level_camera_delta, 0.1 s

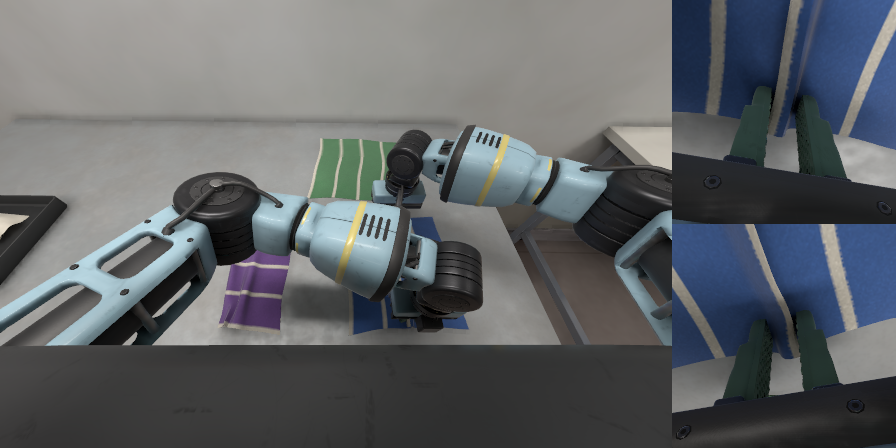R 140 496 362, 0 100 0, -100 0 0, 20. L 150 496 120, 0 100 0, 100 0 0, 20. Base. Head 0 55. Camera 1309, 0 82 57, 100 0 0

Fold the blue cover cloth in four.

R501504500500500500493 L500503500500500500492 B500500500 E500500
